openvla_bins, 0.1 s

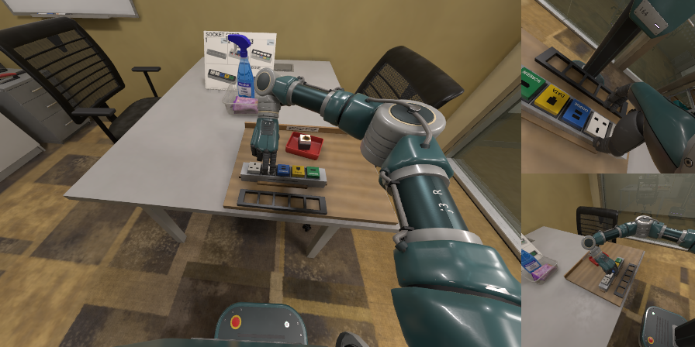R 29 -34 553, -1 65 76, -12 75 -65, 54, tips 15 11 125, 24 81 126, 6 80 125, -10 42 58, -22 41 53. Camera 492, 0 -65 -76

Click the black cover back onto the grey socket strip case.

130 130 124 128 148 152 201 128 129 128 128 128 128 128 128 128 128 128 130 127 129 128
